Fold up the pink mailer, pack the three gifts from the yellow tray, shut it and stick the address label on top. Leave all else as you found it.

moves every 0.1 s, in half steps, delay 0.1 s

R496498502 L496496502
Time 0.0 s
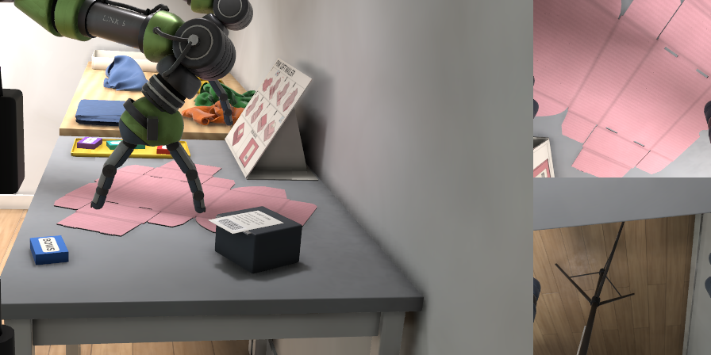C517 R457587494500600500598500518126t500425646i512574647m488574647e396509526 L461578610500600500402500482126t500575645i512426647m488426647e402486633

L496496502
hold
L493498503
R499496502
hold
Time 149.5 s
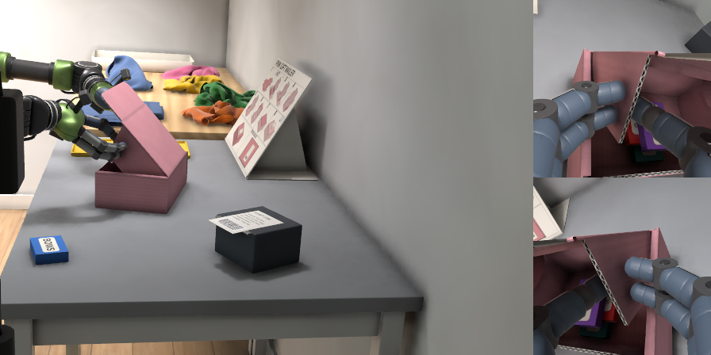C517 R421593603583547531513537408010t500485644i512511643m488514645e290560576 L426595657581546463479464409000t500509644i512494642m488490646e300560685

R429440507476494496500t500490501i500512502m500510501
R443450511466490493500i500508502 Lm500503499
R455458515460488491500t500497500 Lt500493497m500504499
R460462516455486491500
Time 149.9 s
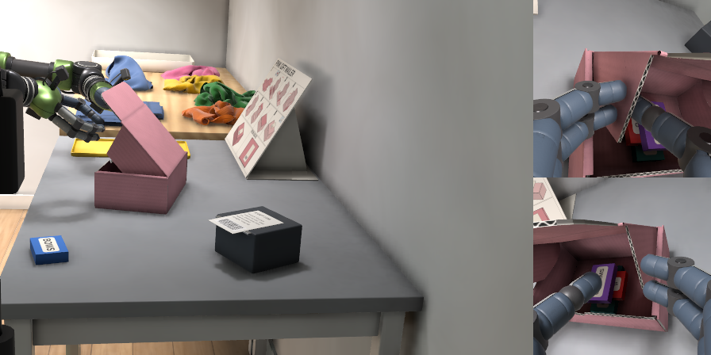C517 R410584604583549527518523404033t500474645i512524646m488525646e280558576 L426595657581546463479464409000t500510645i512495643m488490646e300560686

R461462514455486491500m500501500
R461462514455486491500i500501500
R462464515455486491500
R464466516455486491500
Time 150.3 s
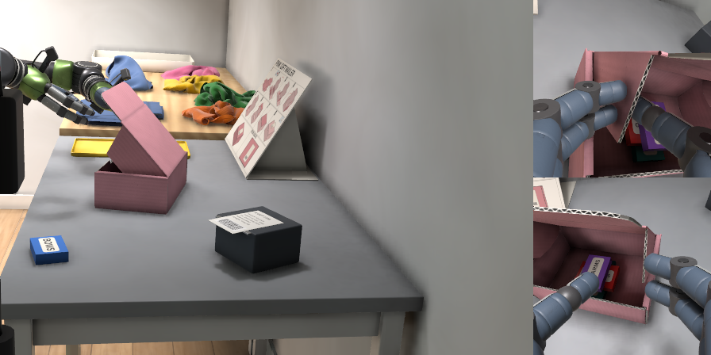C517 R403578606584550521526497404035t500473645i512526647m488525646e275557575 L426595657581546463479465409000t500510645i512495643m488490646e300560686

R470466518455486491500
R477470518454486492500
R483474520454486492500
R491478520454486492500
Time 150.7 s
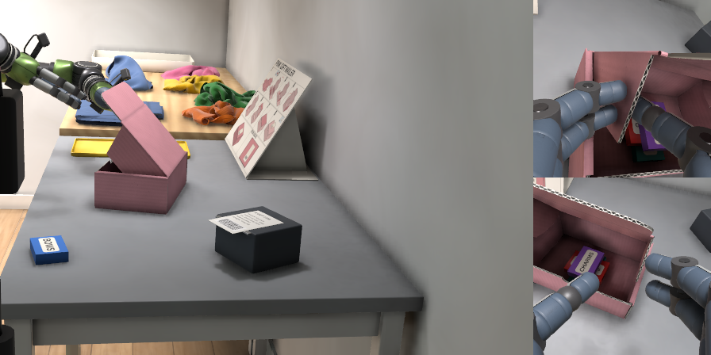C517 R399572609585550515533470410035t500473645i512526647m488526646e274557572 L426595657581546463479465409000t500510645i512495643m488490646e300560686

R495482521455486491500
R499484522455486491500
R503486524455486491500 Lm500502499
R507488525455486491500
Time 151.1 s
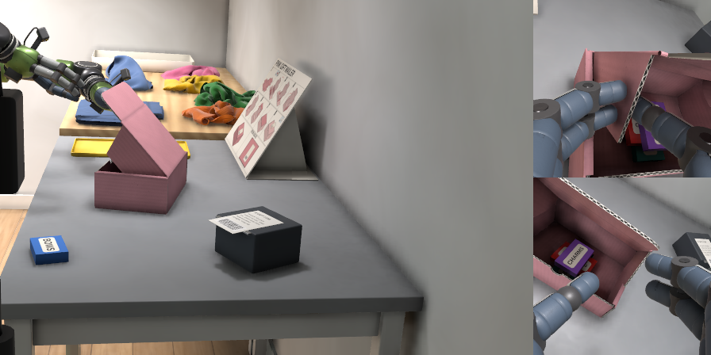C517 R398569613587548509537447424035t500473645i512526647m488526646e278558569 L426595657581546463479465409000t500510645i512495643m488490646e300560686

R509488526453486491500
R509490526453486491500
R509490526454488492500
R510490524455488491500
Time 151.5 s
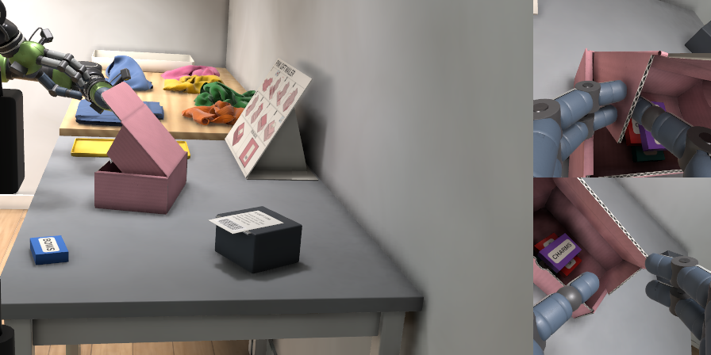C517 R400568617589545503539426445035t500473645i512526647m488526646e285559570 L426595657581546463479465409000t500510644i512495643m488490646e300560686

R510488524455488491500
R510490524455486491500
R509490526454486492500
R507490525454486492500
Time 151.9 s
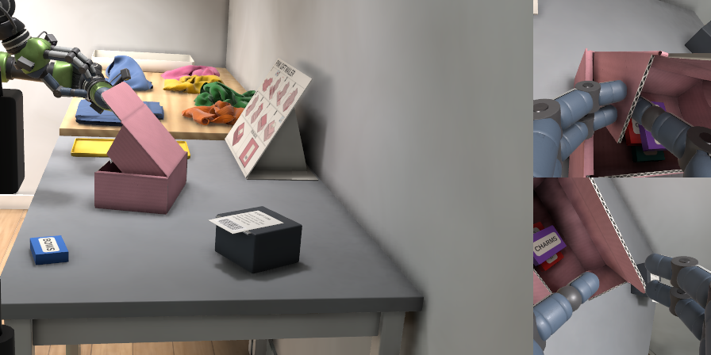C517 R402566621592540499538413468035t500473645i512526647m488526646e291559572 L426595657581546463479464409000t500510644i512495643m488490646e300560686

R513494524457488492500
R521506519461488492500
R524510514470492494500
hold
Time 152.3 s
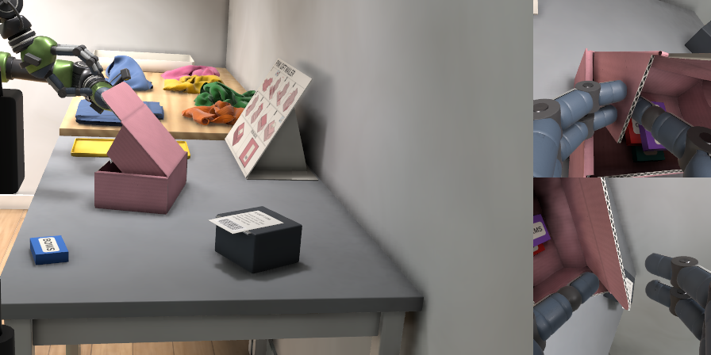C517 R405566625594535496535407493035t500473645i512526647m488526646e296560575 L426595657581546463479464409000t500510644i512495643m488490646e300560686

hold
hold
R498500499
hold
R501502498
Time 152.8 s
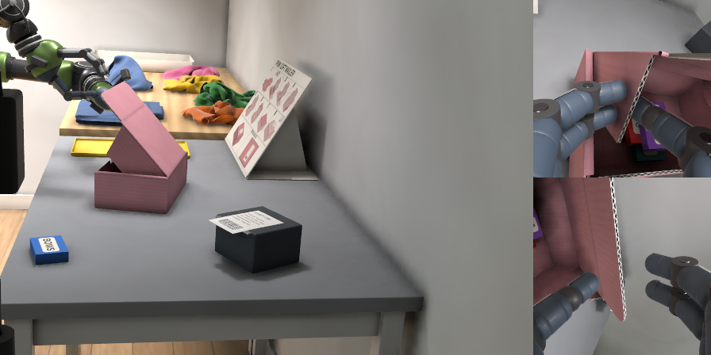C517 R406567625594534495534406498035t500473645i512526647m488526646e297560576 L426595657581546463479464409000t500510644i512495643m488490646e300560685

R511506498501502498500
R524514500500504497500
R536524498
R541532497t500504500i500496500m500497500
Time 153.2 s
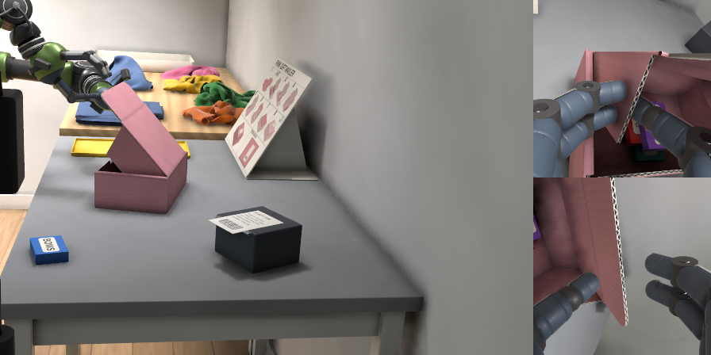C517 R410569625594533494533406498035t500473645i512526647m488526646e299560577 L426595657581546463479464409000t500510644i512495643m488490646e300560686

R535532495i500495500m500496500
R527528497t500504500i500495500m500496500
R517518497t500504500i500495500m500496500
R508510499501500498500t500504500i500495500m500496500
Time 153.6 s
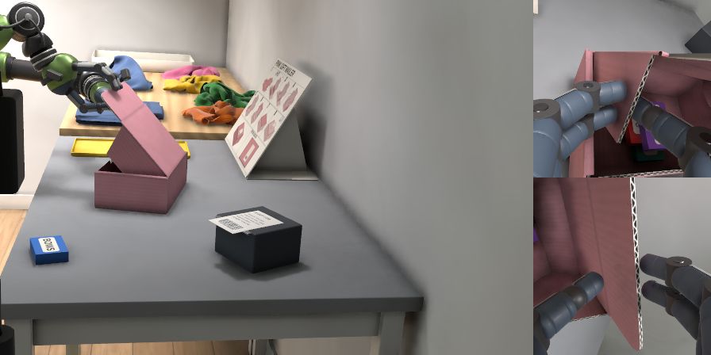C517 R415574625594533494533406498026t500478645i512521647m488521646e301560579 L426595657581546463479464409000t500510644i512495643m488490646e300560685

R503506500500500493500t500504500i500495500m500496500
R497506500499500487500t500504500i500495500m500496500
R496504499499500487500t500504500i500495500m500496500
Rt500504500i500495500m500496500
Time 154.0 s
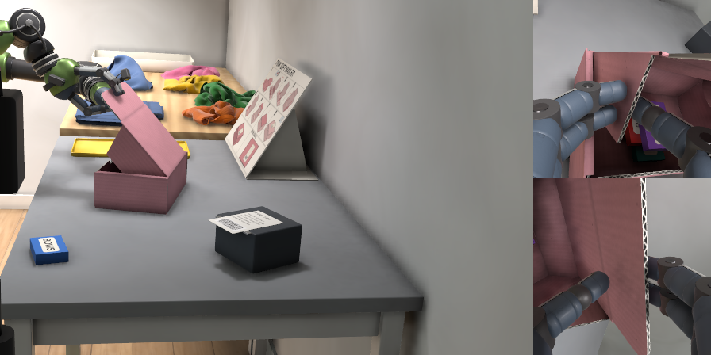C517 R416575625596528494528404498016t500483645i512515647m488517646e299560578 L426595657581546463479464409000t500510644i512495643m488490646e300560685

Rt500504501i500495500m500496501
Rt500504500i500500499m500496500
Rt500505500m500495500
Rt500505500m500494500
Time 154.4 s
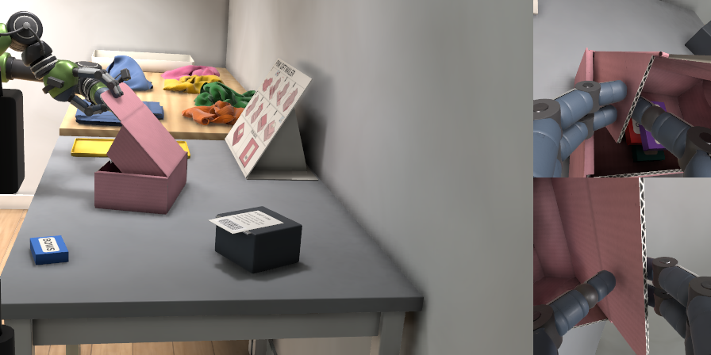C517 R415575625596527494526404498009t500488645i512514646m488513647e299560577 L426595657581546463479464409000t500510644i512495643m488490646e300560685

Rt500505500i500501500m500499500
Rt500505500m500500499
Rt500503499i500499500m500496499
Rt500511494i500491497m500488495
R497498498t500520487i500483492m500479490
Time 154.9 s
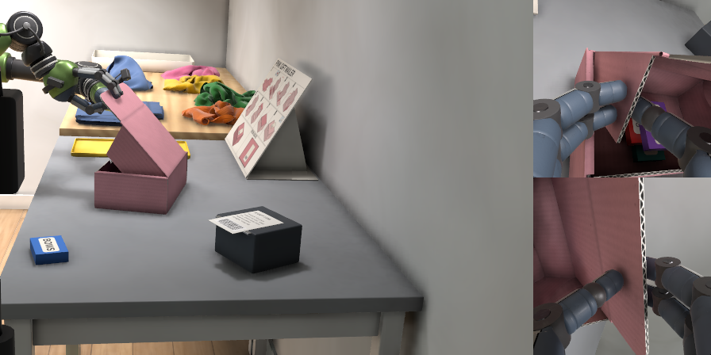C517 R415575625596527494527404498003t500493645i512514646m488512647e299560577 L426595657581546463479464409000t500509644i512495643m488490646e300560685

Rt500525483i500479490m500475487
R497498498t500523485
Rm500476488
hold
